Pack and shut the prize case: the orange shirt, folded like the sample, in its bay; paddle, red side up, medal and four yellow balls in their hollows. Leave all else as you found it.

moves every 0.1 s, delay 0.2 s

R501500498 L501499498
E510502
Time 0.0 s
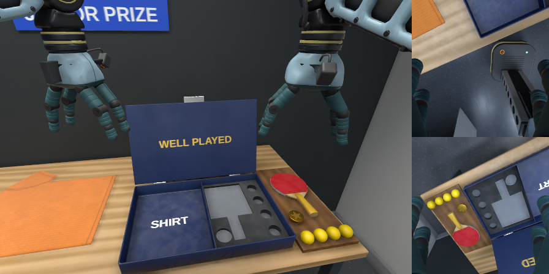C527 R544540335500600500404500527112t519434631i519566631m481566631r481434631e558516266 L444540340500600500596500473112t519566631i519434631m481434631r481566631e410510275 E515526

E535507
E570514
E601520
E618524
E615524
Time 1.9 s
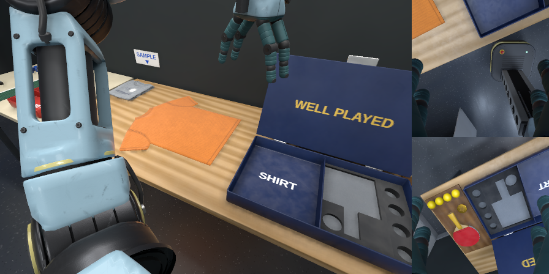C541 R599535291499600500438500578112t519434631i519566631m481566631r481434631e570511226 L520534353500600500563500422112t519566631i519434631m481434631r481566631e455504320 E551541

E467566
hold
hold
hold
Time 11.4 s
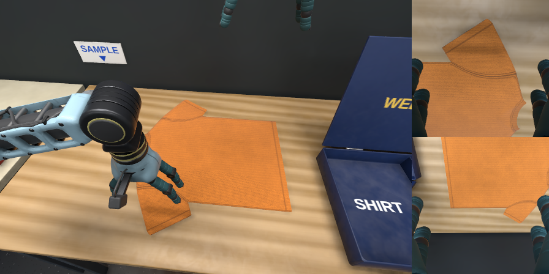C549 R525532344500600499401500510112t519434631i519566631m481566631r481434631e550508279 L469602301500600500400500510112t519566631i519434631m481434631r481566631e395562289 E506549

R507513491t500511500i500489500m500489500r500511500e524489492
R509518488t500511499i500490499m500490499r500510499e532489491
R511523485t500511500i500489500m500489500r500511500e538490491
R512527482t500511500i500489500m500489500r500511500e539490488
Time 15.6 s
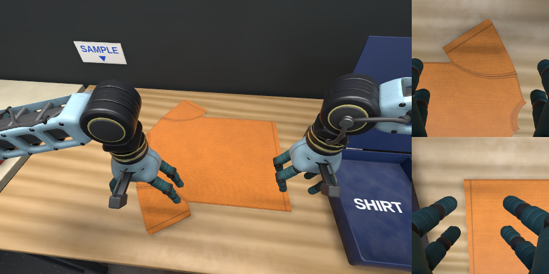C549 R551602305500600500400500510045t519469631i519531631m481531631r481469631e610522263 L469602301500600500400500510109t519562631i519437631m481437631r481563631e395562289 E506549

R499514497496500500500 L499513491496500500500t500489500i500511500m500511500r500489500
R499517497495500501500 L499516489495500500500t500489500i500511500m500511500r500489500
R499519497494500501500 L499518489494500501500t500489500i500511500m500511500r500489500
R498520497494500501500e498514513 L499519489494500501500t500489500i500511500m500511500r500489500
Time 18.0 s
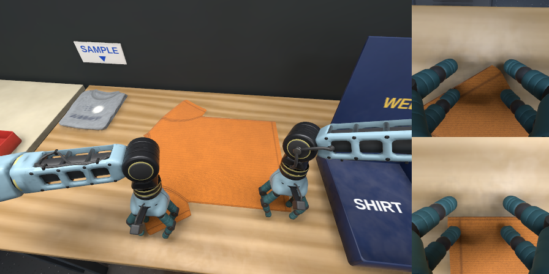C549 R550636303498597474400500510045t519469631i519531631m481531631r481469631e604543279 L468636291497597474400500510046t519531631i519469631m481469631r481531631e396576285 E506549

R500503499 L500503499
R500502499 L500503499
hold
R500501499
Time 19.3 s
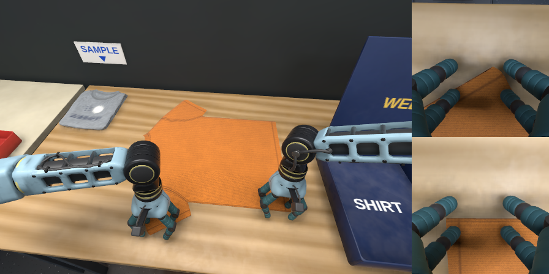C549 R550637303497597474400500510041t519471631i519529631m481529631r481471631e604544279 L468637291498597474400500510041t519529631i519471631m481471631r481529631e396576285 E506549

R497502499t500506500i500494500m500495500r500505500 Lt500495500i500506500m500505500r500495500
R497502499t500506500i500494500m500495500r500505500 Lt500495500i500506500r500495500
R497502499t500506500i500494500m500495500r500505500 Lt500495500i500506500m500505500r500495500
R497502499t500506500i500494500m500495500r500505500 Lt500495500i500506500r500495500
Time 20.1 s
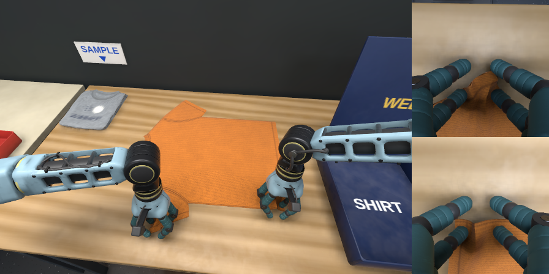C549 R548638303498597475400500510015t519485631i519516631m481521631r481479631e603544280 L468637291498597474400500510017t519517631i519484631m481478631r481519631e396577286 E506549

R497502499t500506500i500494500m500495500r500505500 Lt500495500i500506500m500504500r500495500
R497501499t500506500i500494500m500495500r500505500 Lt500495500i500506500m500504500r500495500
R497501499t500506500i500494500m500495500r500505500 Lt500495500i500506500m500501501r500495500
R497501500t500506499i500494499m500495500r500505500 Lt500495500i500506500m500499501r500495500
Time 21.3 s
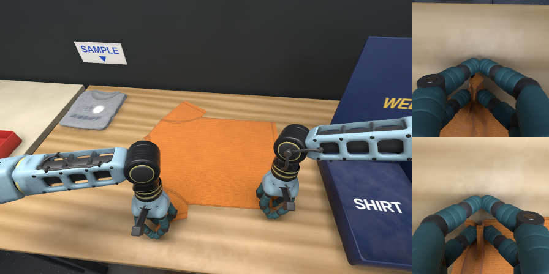C549 R545637303498597475400500510000t519495633i519507634m481510632r481490632e601544282 L468637292498597475400500510000t519505633i519493634m481482631r481503631e396577286 E506549

Rt500532477i500455461m500460468r500539469 L500501500t500468477i500545461m500540474r500464468
Rt500531477r500539469 Lt500469477
hold
Rt500530478 Lt500470478i500545460
hold
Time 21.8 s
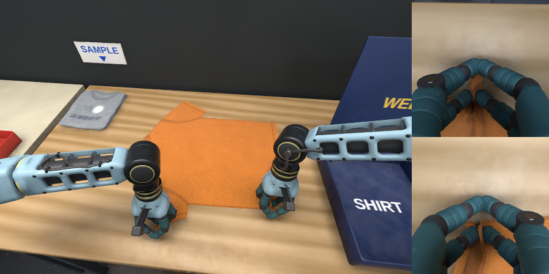C549 R545638303497597475400500510000t519498631i519506633m481509631r481492630e601544282 L468638292498597474400500510000t519503631i519494633m481485630r481501630e396577286 E506549

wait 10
R500500499 L500498499
R500499499 L500494499
R501496499 L500489500
R501494499 L500484501501500500500
R501490500499500500500 L501480503
R500488502 L501476505
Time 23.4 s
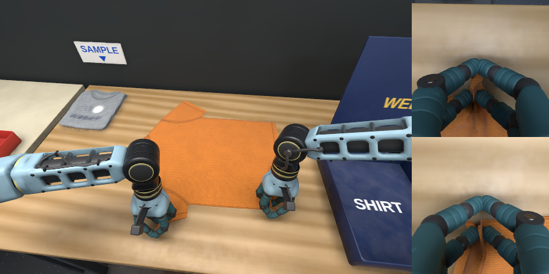C549 R545637303498597474400500510000t519498631i519506633m481509631r481492630e601543281 L468635292498597475400500510000t519503631i519494633m481485630r481501630e396576285 E506549

R500487504 L501473509501500500500
R500487505 L501472512
R501487507499500500500 L502472515501500500500
R501487508 L502473518501500500500
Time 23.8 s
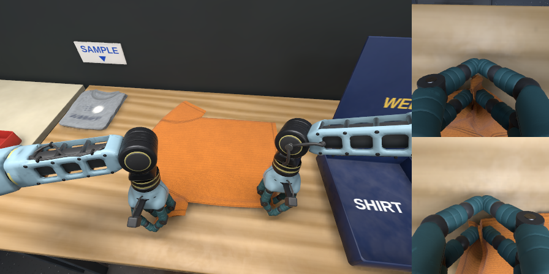C549 R545633304497596473400500510000t519498631i519506633m481509631r481492630e602542281 L468628294498597476400500510000t519503631i519494633m481485630r481501630e396574286 E506549

R501488509 L502474521
R501488510499500500500 L503476523501500500500
R501489511 L503478526502500500500
R501490513 L503480528e510489512
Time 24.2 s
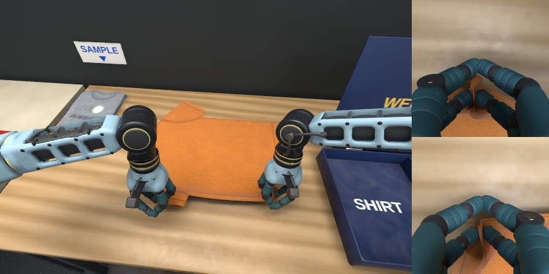C549 R546629307497596472400500510000t519498631i519506633m481509631r481492630e601541281 L469618301498597476400500510000t519503631i519494633m481485630r481501630e398570290 E506549

R501491513499500500500 L503481530
R502492514 L503483532502500500500
R502492515 L503485533
R501493515 L503488535
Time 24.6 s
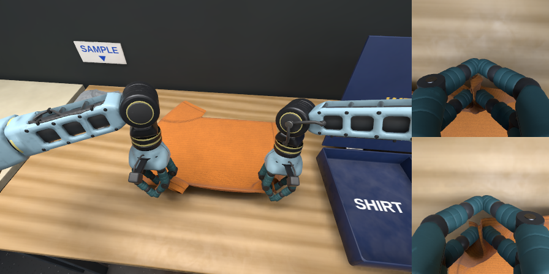C549 R546625312497596471400500510000t519498631i519506633m481509631r481492630e600540282 L470612311498597478400500510000t519503631i519494633m481485630r481501630e401566293 E506549

R501495516499500500500 L504491536502500500500
R502496516 L504494536
R502497516 L504496536502500500500
R502498515 L503498534
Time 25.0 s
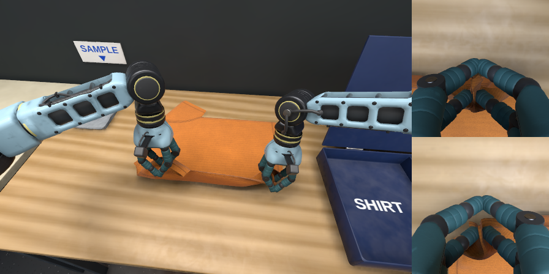C549 R547624316497595470400500510000t519498631i519506633m481509631r481492630e598540283 L471609321498598479400500510000t519503631i519494633m481485630r481501630e404565296 E506549

R501499514500500500500 L503500530502500500500
R501500511 L502502525
R501500508 L502502520502500500500
R501500506 L501502514
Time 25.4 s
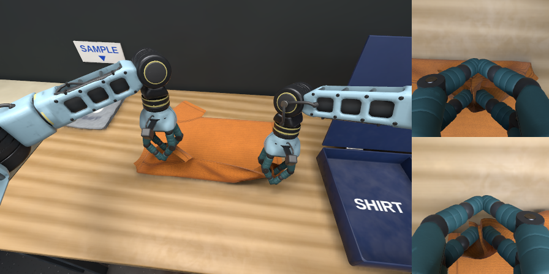C549 R547623321497595469400500510000t519498631i519506633m481509631r481492630e596541284 L472608332498598479400500509000t519503631i519494633m481485630r481501630e410564299 E506549

L501501508
hold
hold
hold
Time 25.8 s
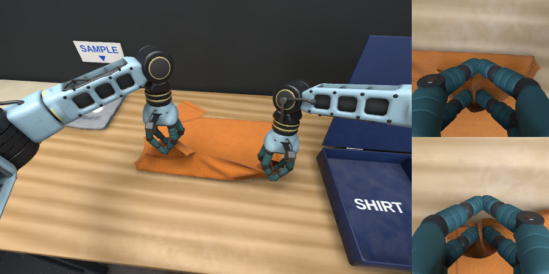C549 R547623324497595469400500510000t519498631i519506633m481509631r481492630e595542285 L472609337498598480400500509000t519503631i519494633m481485630r481501630e413564301 E506549

hold
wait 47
R500500500499500500500 L500501502
R500501500498500501500 L500502505499500500500
R500502501496500501500 L501505509497500500500
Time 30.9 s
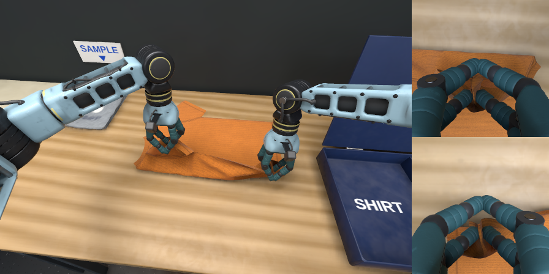C549 R547623324497595470400500510000t519498631i519506633m481509631r481492630e594542285 L472609337498598481400500509000t519503631i519494633m481485630r481501630e413564301 E506549

R500503501495500501500 L501507513496500500500
R500503501494500500500 L501509515495500500500
R500503501494500500500 L501510516495500501500
R500503502494500500500 L501511515496500501500
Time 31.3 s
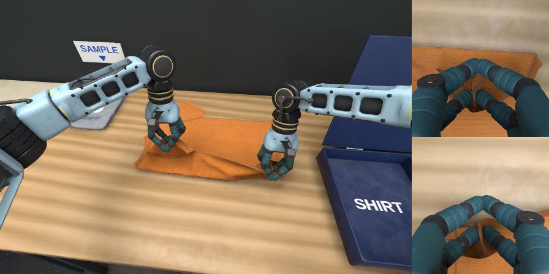C549 R547624324496593465400500510000t519498631i519506633m481509631r481492630e593544287 L473611341498597477400500509000t519503631i519494633m481485630r481501630e417565302 E506549

R501503502494500501500 L501511514496500501500
R500503502494500501500 L502512513496500500500
R500503501494500501500 L502513512496500500500
R500504501494500500500 L501515512497500500500
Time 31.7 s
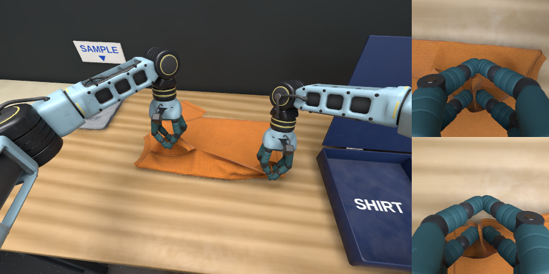C549 R547625325496591458400500510000t519498631i519506633m481509631r481492630e590547289 L473615346497596471400500509000t519503631i519494633m481485630r481501630e423565304 E506549

R500503501494500500500 L501515511497500501500
R501503501495500500500 L501513509
R500502501 L501509506498500501500
L500505503
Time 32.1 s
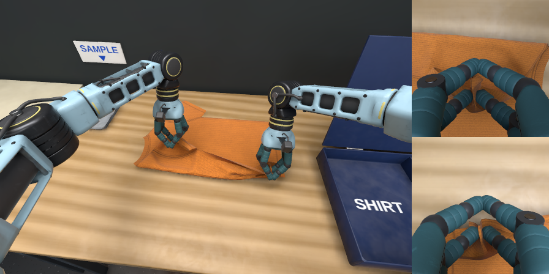C549 R547627326495587452400500510000t519498631i519506633m481509631r481492630e586550290 L474620350497594467400500509000t519503631i519494633m481485630r481501630e430566306 E506549

R500500499499500500500 L500502500500500500500
hold
hold
hold
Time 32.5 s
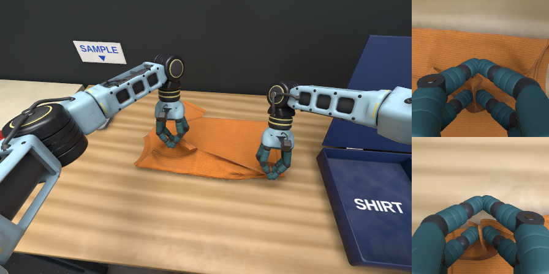C549 R547627326495587450400500510000t519498631i519506633m481509631r481492630e585550291 L474621351497594466400500509000t519503631i519494633m481485630r481501630e432567306 E506549

hold
hold
L499499499
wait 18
Ri500456462 Lt500471479i500544462m500538474
Rt500519486i500466474m500470479r500529480 Lt500481487i500534474m500530483r500475480
Rt500495497i500494493m500496495r500503496 Lt500505497i500505492m500507496r500502496
Rt500480500i500520498m500519500r500481501 Lt500523500i500479498m500488501r500526501
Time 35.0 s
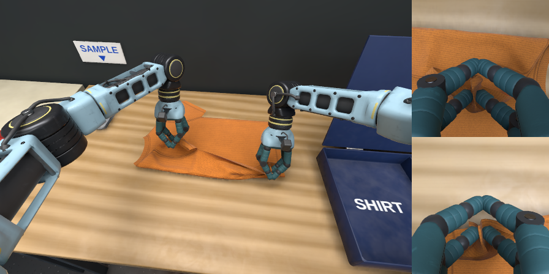C549 R547627326495587450400500510000t519497631i519506633m481509631r481492630e585551291 L474621351497594466400500509000t519503631i519494633m481485630r481501630e432567306 E506549

Rt500477500i500526499m500523500r500476501 Li500474499m500483501r500530501
Rt500479501m500524501r500475501 Lt500521501i500477501m500481502r500528501
Rm500511500r500488500 Lm500490501r500513500
Ri500505500m500503500r500497500 Lm500497500r500503500
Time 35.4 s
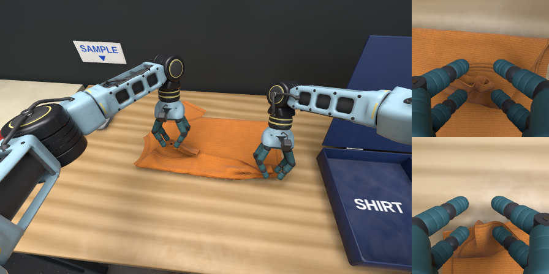C549 R547627326495587450400500510036t519474631i519526631m481528631r481472631e585551291 L474621351497594466400500509036t519526631i519474631m481472631r481528631e432567306 E506549

hold
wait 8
R503497502 L499498498501500500500
R505494506 L499496498502500500500
R509490511501500500500 L498492498504500499500
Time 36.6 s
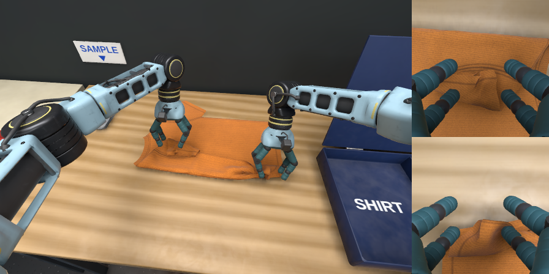C549 R548627326495586450400500510045t519469631i519531631m481532631r481469631e585551291 L474621351497594466400500509046t519531631i519469631m481469631r481531631e432567306 E506549

R511486514502500500500 L497489498505500499500
R512483514505500499500 L496486499506500499500e487492499
R511480512510500499500 L497484499507500499500
R509479509513500499500 L497483499508500499500
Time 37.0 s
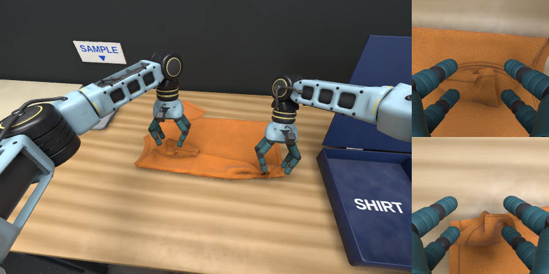C549 R551623330495587452401500510045t519469631i519531631m481532631r481469631e585549291 L473618351497596471400500510046t519531631i519469631m481469631r481531631e428566305 E506549

R508479507515500499500 L497484499508500499500
R508479506515500499500 L497483498508500499500
R507479505515500498500 L497483499508500499500
R506480504514500498500 L497483499509500499500
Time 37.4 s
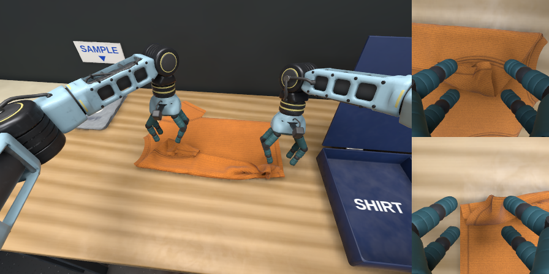C549 R554617334496594466400500510045t519469631i519531631m481532631r481469631e591543288 L472613351498598480400500510046t519532631i519469631m481469631r481531631e422563304 E506549

R505480503514500498500 L497483499509500499500
R504481502514500499500e514482486 L496484499508500500500
R504482501514500499500 L496484499508500500500
R503483500514500499500 L496484499507500500500
